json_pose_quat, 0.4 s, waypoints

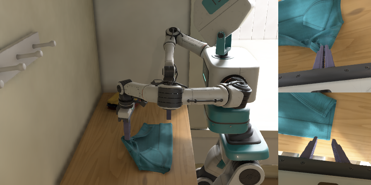R 316 -147 81, 1 0 -100, 0 -100 0, 52. L 513 148 123, 3 -4 -100, 12 99 -4, 4. Base. Camera 329 1361 887, 9 -91 -40, -100 -8 -4
{"right": {"position": [0.316, -0.147, 0.081], "rotation": [0.001, -1.000, 0.002, -0.003], "gripper": 0.052}, "left": {"position": [0.513, 0.148, 0.123], "rotation": [0.017, 0.061, 0.998, -0.020], "gripper": 0.004}, "base": [0.000, 0.000, 0.000]}

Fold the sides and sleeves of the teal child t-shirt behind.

{"left": {"position": [0.546, 0.147, 0.100], "rotation": [0.004, 0.160, 0.987, -0.001]}}
